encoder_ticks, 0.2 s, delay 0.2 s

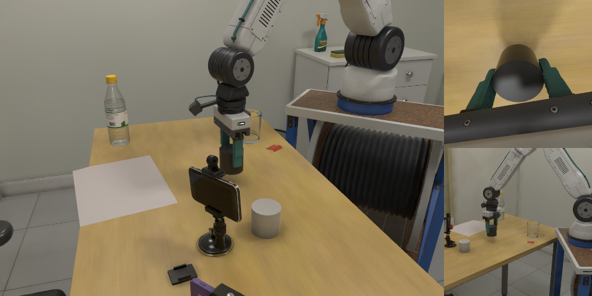R joints 24 32 113 0 35 13, 728 -251 72, 0 0 -100, -60 -80 0, 60. Camera 1437 140 470, -78 -46 -42, -50 86 -1
2323,2408,3339,2047,2448,2195,60

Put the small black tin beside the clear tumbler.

2351,2331,3470,2048,2392,2171,50
